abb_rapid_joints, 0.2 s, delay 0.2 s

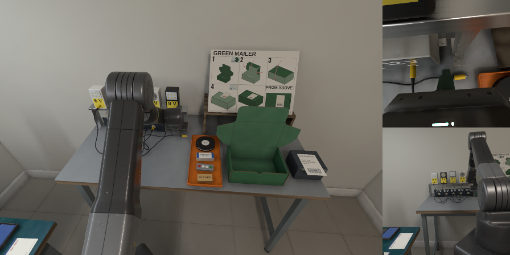R joints 49 62 66 -2 23 4, 482 -592 16, 31 -38 -87, -78 -63 0, 0. Torso joints 443. Base. Head -47 39. Camera -110 -65 696, 53 -57 -63, -73 -68 0
MoveAbsJ [49.1,61.9,65.6,-2.3,23.2,3.6], vmax, fine, tool0;
g_MoveTo 0.0;
Set_torso [442.8];
Set_base [0.0,0.0,0.0];
Set_head [-46.8,38.8];

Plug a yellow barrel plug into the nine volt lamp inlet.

MoveAbsJ [49.0,59.9,68.3,-1.9,28.2,3.2], vmax, fine, tool0;
